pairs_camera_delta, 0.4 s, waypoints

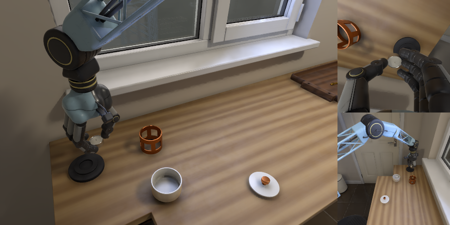R -209 70 604, -7 75 65, -75 39 -53, 33, tips 0 -27 175, 30 21 177, 0 30 179, -30 21 177. Base. Camera 522, 1 -80 -60

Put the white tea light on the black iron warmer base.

position x=-41 y=+50 z=-1 rotation rx=+0.1 ry=-0.2 rz=+0.2 grip=-15 thumb thumb_x=+0 thumb_y=+7 thumb_z=-2 index index_x=+0 index_y=+0 index_z=+0 middle middle_x=+0 middle_y=-10 middle_z=-2 ring ring_x=+0 ring_y=+0 ring_z=-1
